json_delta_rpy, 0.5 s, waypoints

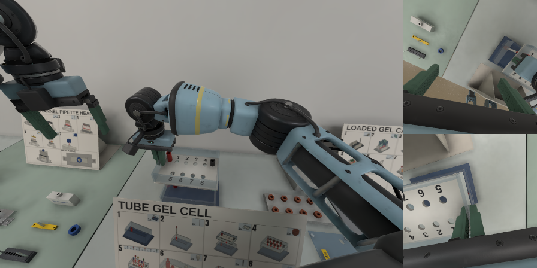R 487 70 1054, 1 0 -100, 30 95 0, 5. L 470 239 1213, 0 0 -100, 0 -100 0, 110. Base. Camera 157 -14 1404, 79 -13 -60, -17 -99 0

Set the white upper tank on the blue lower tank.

{"right": {"position": {"x": -1.6, "y": -0.1, "z": -41.8}, "rotation": {"roll": -0.6, "pitch": 0.1, "yaw": 0.0}, "grip": 0.00}, "left": {"position": {"x": -0.2, "y": 0.0, "z": 0.1}}, "base": {"forward": -0.1, "left": 0.2, "turn_left": 0.0}}
